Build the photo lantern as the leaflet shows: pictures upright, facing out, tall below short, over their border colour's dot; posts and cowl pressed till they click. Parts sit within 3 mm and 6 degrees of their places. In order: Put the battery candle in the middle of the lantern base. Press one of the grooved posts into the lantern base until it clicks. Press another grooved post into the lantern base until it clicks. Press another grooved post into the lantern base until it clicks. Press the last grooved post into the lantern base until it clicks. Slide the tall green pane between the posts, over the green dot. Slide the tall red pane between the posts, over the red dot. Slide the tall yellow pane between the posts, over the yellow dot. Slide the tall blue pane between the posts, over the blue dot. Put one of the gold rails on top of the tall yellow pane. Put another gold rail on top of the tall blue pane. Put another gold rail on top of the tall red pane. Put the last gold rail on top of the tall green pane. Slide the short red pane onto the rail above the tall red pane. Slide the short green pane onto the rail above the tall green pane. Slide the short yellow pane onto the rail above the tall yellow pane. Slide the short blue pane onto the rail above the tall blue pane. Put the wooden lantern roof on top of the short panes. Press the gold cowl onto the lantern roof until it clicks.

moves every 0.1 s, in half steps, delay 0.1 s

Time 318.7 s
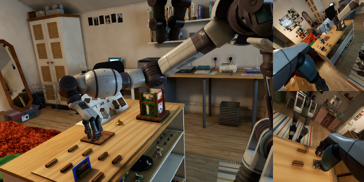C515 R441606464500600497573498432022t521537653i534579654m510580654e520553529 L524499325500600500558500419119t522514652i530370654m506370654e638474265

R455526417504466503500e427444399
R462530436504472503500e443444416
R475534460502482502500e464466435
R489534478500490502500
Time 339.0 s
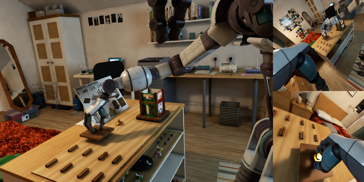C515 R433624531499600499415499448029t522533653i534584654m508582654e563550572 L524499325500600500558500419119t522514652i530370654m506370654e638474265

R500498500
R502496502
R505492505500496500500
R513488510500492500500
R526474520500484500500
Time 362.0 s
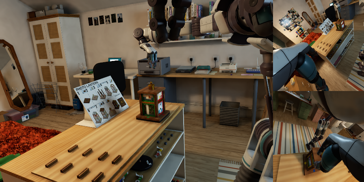C515 R525556630500600500542500409014t521533653i523582655m508554593e604496599 L524499325500600500558500419119t522514652i530370654m506370654e638474265

R504492531e488478498
R506492531e484478500 L500500500
R506494531e482480500
R506492531e484480498
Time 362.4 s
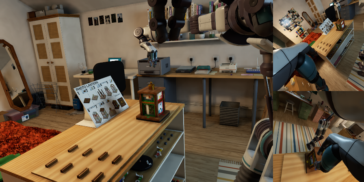C515 R525555636500600500543500410014t521533653i523582655m508554593e601492599 L524499325500600500558500419119t522514652i530370654m506370654e638474265

R503496521e488484498
Re496496499
hold
hold
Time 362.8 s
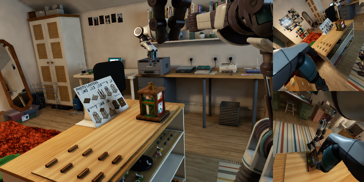C515 R526554640500600500543500410014t521533653i523582655m508554593e598489598 L524499325500600500558500419119t522514652i530370654m506370654e638474265

hold
hold
hold
hold
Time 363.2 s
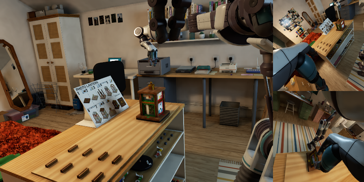C515 R526554640500600500543500410014t521533653i523582655m508554593e599489598 L524499325500600500558500419119t522514652i530370654m506370654e638474265

hold
hold
hold
hold
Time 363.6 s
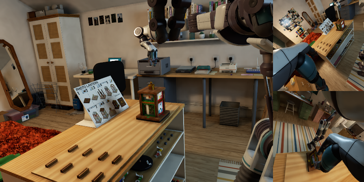C515 R526554640500600500543500410014t521533653i523582655m508554593e599489598 L524499325500600500558500419119t522514652i530370654m506370654e638474265

hold
hold
hold
hold
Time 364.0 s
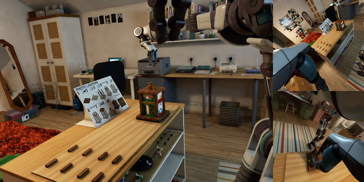C515 R526554640500600500543500410014t521533653i523582655m508554593e599489598 L524499325500600500558500419119t522514652i530370654m506370654e638474265

done
